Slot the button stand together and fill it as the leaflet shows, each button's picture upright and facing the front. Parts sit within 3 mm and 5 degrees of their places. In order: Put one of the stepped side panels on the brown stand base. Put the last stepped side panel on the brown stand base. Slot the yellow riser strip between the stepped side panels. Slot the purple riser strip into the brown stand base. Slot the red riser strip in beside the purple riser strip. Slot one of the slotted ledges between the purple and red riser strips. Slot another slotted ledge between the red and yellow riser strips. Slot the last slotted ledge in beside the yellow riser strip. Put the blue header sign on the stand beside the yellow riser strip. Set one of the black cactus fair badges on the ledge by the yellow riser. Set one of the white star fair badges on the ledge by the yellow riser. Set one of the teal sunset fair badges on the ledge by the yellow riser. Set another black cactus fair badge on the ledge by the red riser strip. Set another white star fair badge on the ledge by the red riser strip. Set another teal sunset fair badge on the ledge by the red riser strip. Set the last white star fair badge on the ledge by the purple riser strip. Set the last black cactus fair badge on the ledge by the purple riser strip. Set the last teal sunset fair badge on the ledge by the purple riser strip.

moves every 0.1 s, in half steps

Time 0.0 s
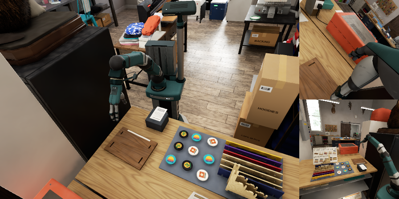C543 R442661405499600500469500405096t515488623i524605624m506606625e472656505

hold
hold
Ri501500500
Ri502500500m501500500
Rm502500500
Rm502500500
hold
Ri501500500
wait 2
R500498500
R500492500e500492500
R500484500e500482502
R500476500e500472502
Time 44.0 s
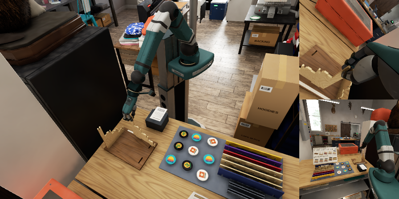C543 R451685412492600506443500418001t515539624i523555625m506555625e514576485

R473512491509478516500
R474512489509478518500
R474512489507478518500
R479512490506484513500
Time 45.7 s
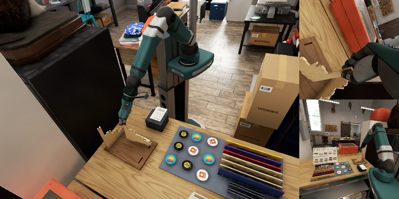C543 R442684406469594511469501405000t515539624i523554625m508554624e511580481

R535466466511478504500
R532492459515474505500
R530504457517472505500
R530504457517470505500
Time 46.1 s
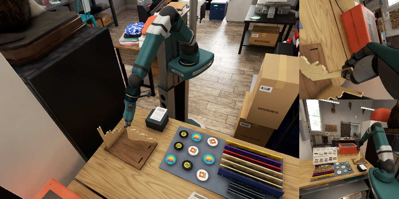C543 R449680398463592515487511401000t516539624i523554625m508554624e514580478

R532502457517470505500
R532504457515470505500
R533504455515470505500
R532504457515470505500
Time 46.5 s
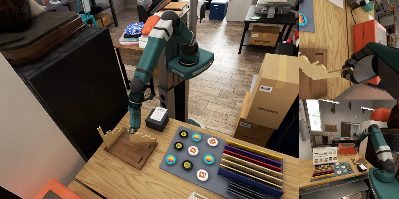C543 R455681389456588517510523403000t516539624i523554625m508554624e515584472

R532504457513470504500
R532504457513470504500
R532504457513470504500
R532504457513470504500
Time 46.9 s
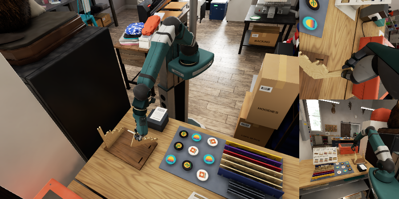C543 R461682380448584515530535411000t516539624i523554625m508554624e516589466

R532504459513468504500
R530506459513468504500
R532510457513468504500
R532516459513470504500
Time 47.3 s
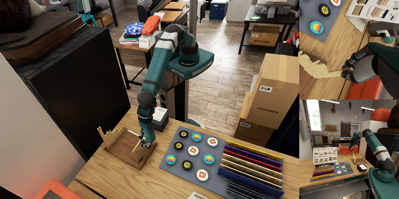C543 R468683370442581511549545425000t516539624i523554625m508554624e517596459

R532524459513470504500
R532530459513468504500
R532536457511468504500
R532538459511470504500
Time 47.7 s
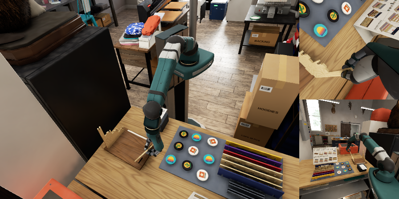C543 R475690361437578504563554444000t516539624i522554625m508554624e519607451

R527532466509474504500
R518522477506482503500
R510512490
R503504496500498500500
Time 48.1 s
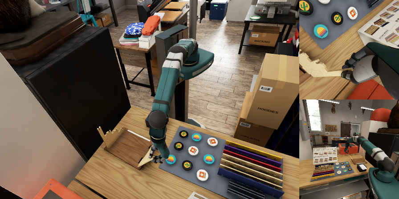C543 R479695355436577499569557456000t516539624i522554625m508554624e520615446

R500500500
hold
R498500500500500500500
R498502502502500498500
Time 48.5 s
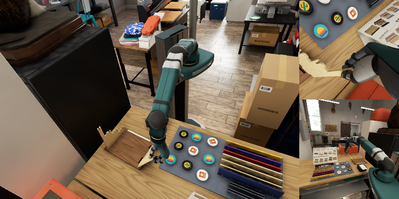C543 R479695355436577499569557456000t516539624i522554625m508554624e520616446

R495502503506500499500
R493504503507500497500
R494504501506500499500
R496506501
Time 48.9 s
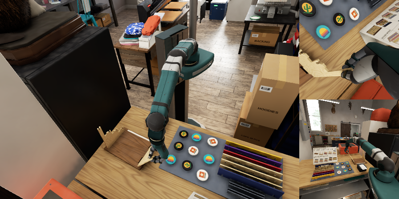C543 R478696356437578503570558459000t516539624i522554625m508554624e519620444

R496506501502500500500
R495506503
R495506503
R498506502
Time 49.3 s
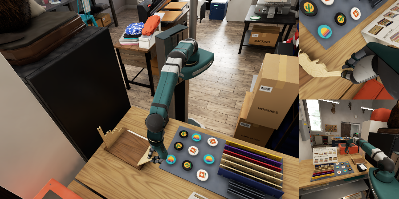C543 R477697356437578504570559459000t516539624i522554625m508554624e519621444

R500504502
R500502502
R500502502
R502504498
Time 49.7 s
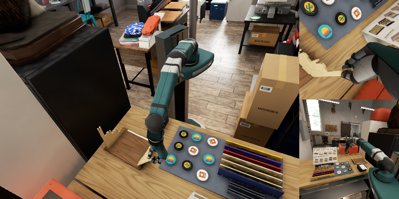C543 R477698356437578504570559459000t516539624i522554625m508554624e518621444

R505504495
R505504493
R505502495
R502502498
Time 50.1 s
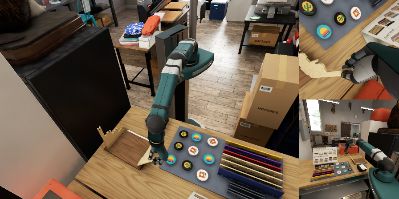C543 R478699355437578504570558459000t516539624i522554625m508554624e519623444

R500504500
hold
hold
Ri499489495m497488494
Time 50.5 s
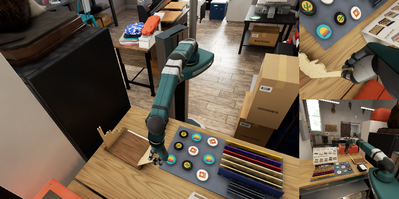C543 R478699355437578504570558459000t516539624i523554625m508554624e519623443

hold
R498498502t502518493i499492497m498491496
R491496502t501506498i499497499m500497498
R487492506500502500500t500499500i499501500m501501500
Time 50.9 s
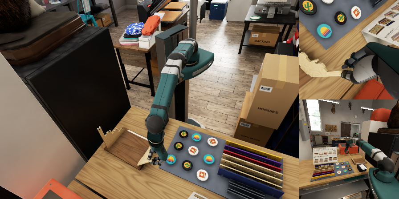C543 R477699356437578504570559459002t516538624i524555625m507554625e518623444

R482488511500504500500t500497500i500503500m501503500
R477484514500504500500t500495500i500505500m501505500
R475482516500504500500t500491500i500510500m501510500
R475480516500504500500t500493500i500508500m500508500
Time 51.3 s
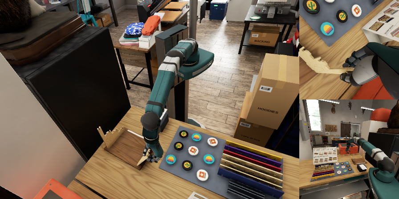C543 R472695359437578506569559457016t516531624i524562625m508562625e516620445

R477482516500504500500i500505500m499505500
R477484516500504500500i500501500
R475484516500506500500
R474486518500506500500
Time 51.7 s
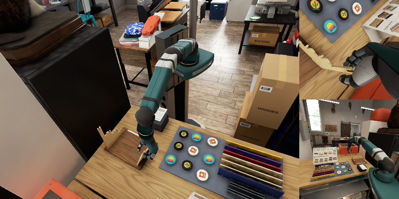C543 R466692362438578508567558454021t516529624i524565625m507564625e514617447

R474490518500504500500
R472490517500504500500
R472490517500506500500
R474492518500506500500
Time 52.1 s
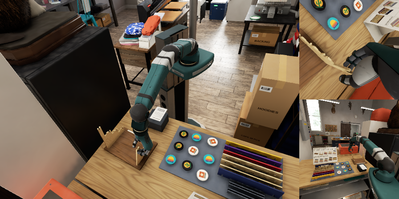C543 R461690366438578510565558452021t516529624i524565625m507564625e512615449

R477494514500504500500
R482496511500504500500
R486498510
R488498510500502500500
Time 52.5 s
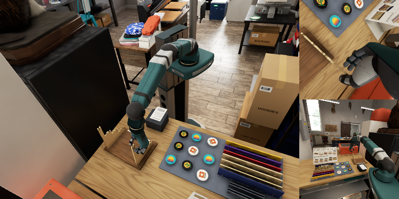C543 R457689369438578512564559450021t516529624i524565625m507564625e510614451

R486498510500502500500
R486498510500502500500
R486498510500504500500
R486496508
